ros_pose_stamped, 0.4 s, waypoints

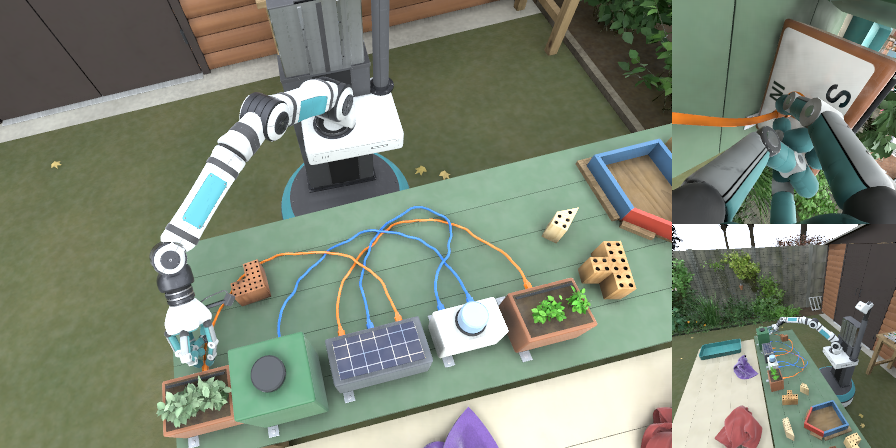R 798 -416 61, 78 5 -63, 54 -56 63, 25, tips 0 30 95, 9 -12 149, 16 22 108, -5 3 145, 16 4 113. Base. Camera 1044 -47 1028, -48 -1 -88, 16 98 -10
pose: {position: {x: 0.7984, y: -0.4164, z: 0.0606}, orientation: {x: 0.791, y: 0.434, z: 0.391, w: 0.183}}
gripper: {position: 0.0255}
thumb: {thumb_x: 0.0000, thumb_y: 0.0299, thumb_z: 0.0953}
index: {index_x: 0.0090, index_y: -0.0115, index_z: 0.1486}
middle: {middle_x: 0.0160, middle_y: 0.0218, middle_z: 0.1085}
ring: {ring_x: -0.0046, ring_y: 0.0027, ring_z: 0.1451}
little: {little_x: 0.0159, little_y: 0.0043, little_z: 0.1133}
base: {forward: 0.0000, left: 0.0000, turn_left: 0.000}

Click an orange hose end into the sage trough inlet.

pose: {position: {x: 0.7907, y: -0.4171, z: 0.0567}, orientation: {x: 0.796, y: 0.437, z: 0.379, w: 0.181}}
gripper: {position: 0.0244}
thumb: {thumb_x: 0.0000, thumb_y: 0.0276, thumb_z: 0.1005}
index: {index_x: 0.0013, index_y: -0.0048, index_z: 0.1440}
middle: {middle_x: 0.0164, middle_y: 0.0224, middle_z: 0.1087}
ring: {ring_x: 0.0011, ring_y: -0.0049, ring_z: 0.1392}
little: {little_x: 0.0186, little_y: 0.0060, little_z: 0.1070}
base: {forward: -0.0001, left: 0.0000, turn_left: 0.000}
